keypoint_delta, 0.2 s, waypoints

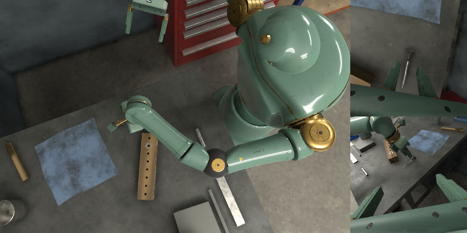R -108 750 484, -23 55 -80, -97 -4 26, 110. L -189 914 207, -36 93 5, -32 -17 93, 34. Camera 976, 0 97 24, 100 0 0

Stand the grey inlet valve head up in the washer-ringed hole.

R500500500 L485511507512508489514502489
